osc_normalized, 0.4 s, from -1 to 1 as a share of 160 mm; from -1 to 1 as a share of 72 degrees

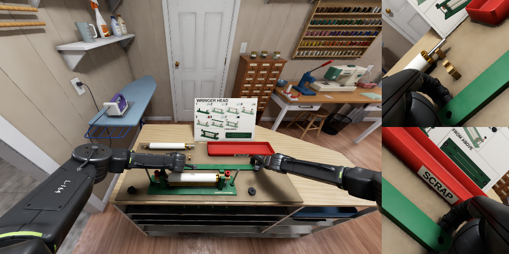R 552 -360 22, 0 0 -100, 100 0 0, 30, tips 13 17 105, 20 59 105, 5 59 105, -9 36 47, -19 35 42. L 554 50 22, 0 0 -100, -100 0 0, 30, tips 12 -16 104, 20 -58 105, 5 -58 105, -8 -35 47, -18 -35 43. Base. Camera 140 -1 668, 76 1 -65, 1 -100 0

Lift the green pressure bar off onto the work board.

[0.001, -0.001, 0.377, 0.000, 0.000, 0.000, -0.10, 0.000, -0.052, 0.001, 0.001, 0.059, 0.000, 0.000, 0.060, 0.001, 0.001, -0.004, 0.013, 0.001, -0.010, 0.010, 0.002, 0.001, 0.308, 0.000, 0.000, 0.000, -0.10, 0.002, 0.051, 0.001, 0.001, -0.060, 0.000, 0.001, -0.060, 0.001, 0.001, 0.004, 0.011, 0.001, 0.006, 0.010, 0.000, 0.000, 0.000]
